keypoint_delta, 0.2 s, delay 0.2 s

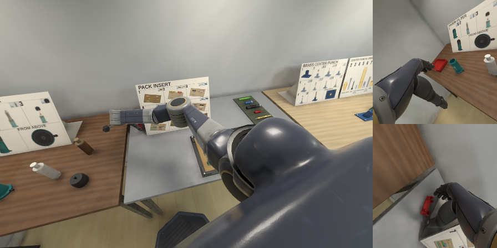R -299 590 527, 32 93 18, -43 -2 90, 73, tips 15 3 124, 21 91 126, 4 91 126, -13 92 121, -28 93 108. L -615 372 -7, -35 93 14, 86 37 -35, 96, tips 15 12 123, 21 -106 124, 4 -106 125, -13 -107 122, -28 -104 102. Base. Head -40 48. Camera 626, 0 74 67, 100 0 0

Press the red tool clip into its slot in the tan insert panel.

R500515499502501496498500504t500500500i500500500m500500500r500500500l500500500 B500500500
